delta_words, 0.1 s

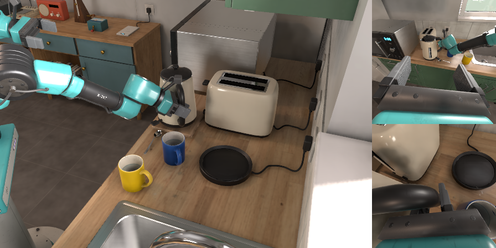R -13 651 956, 82 56 10, 16 -6 -99, 23. L -498 417 1095, 98 16 -14, -17 20 -96, 94. Camera 787, -1 60 80, 100 1 0

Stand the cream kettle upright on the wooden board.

R down 4 tipaway 2 close 23 L right 0
